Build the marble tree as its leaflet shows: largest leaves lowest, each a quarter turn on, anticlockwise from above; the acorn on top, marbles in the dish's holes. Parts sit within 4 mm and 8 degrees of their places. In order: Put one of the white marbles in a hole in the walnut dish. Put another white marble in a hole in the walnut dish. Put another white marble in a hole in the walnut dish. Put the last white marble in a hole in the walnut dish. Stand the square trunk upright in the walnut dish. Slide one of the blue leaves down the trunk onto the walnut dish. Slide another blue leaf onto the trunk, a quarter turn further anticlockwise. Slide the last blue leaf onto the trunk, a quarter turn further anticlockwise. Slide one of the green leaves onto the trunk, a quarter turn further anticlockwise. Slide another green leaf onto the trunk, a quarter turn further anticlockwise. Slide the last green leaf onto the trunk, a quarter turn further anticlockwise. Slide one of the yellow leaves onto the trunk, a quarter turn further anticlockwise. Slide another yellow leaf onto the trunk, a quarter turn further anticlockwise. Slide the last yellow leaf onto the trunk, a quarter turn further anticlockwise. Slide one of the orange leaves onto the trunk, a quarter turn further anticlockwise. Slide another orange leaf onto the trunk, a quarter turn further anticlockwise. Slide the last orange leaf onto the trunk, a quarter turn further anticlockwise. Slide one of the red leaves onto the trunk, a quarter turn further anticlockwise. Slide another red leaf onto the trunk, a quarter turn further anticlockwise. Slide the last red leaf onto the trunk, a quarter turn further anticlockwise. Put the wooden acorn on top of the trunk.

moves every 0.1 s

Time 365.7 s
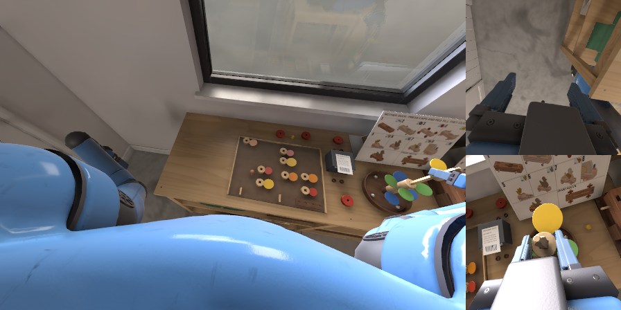C562 R706649306518574565596501472042e619623251 L348686333500600500599500485094e409637283

R500550500
R500543500499500499500
R500530499
R499518499
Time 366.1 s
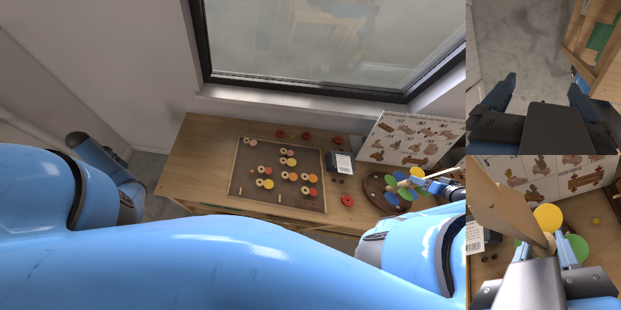C562 R706667306519574564596500472042e617625251 L348686333500600500599500485094e409637283

R500509499
hold
R500499500
hold
R500500500500500500511
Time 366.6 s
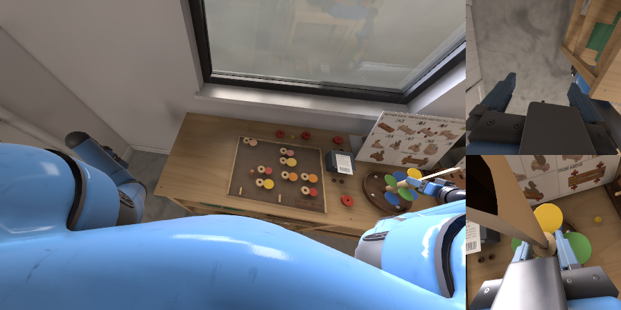C562 R706670306519574564596500472042e617625251 L348686333500600500599500485094e409637283

hold
hold
hold
R500498499
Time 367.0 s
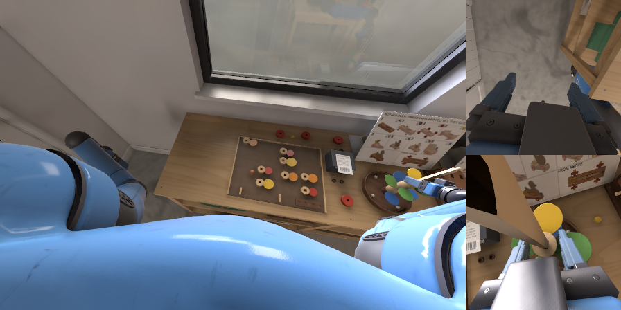C562 R706670306519574564596500472053e617625251 L348686333500600500599500485094e409637283

R499493496
R497488492
R493484487500499500500
R487482484500498500500
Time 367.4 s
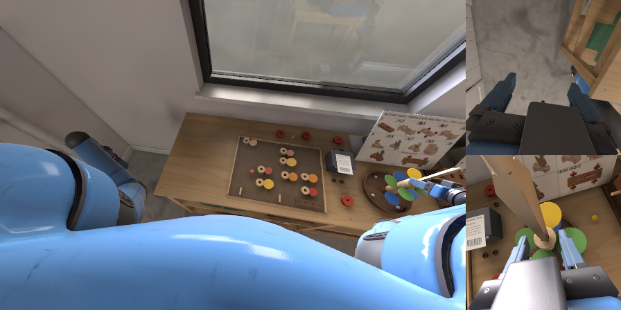C562 R704664302518574564596499473053e615627249 L348686333500600500599500485094e409637283

R471485484501494500500
R454489487501490500500
R441496493501487501500
R434502500501485501500
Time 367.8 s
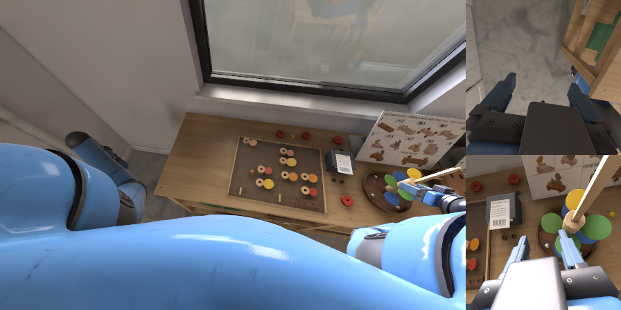C562 R683661297508574567599500488053e604637245 L348686334500600500599500485094e409637284

R432506505502483500500
R432509508502482500500
R432511510501482501500
R432511511500482501500
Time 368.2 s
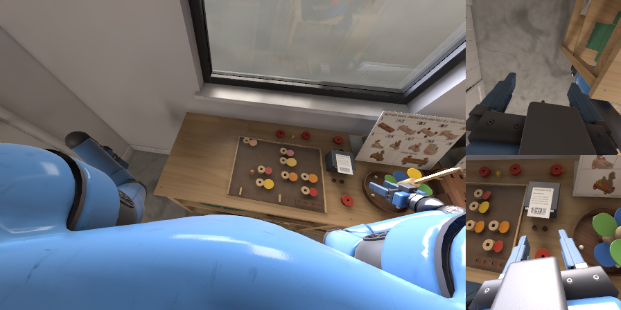C562 R653664301491573568599499513053e586646243 L348686333500600500599500485094e409637283

R432512511501482501500
R432512511501482501500
R432512512500481501500
R433513512500481501500
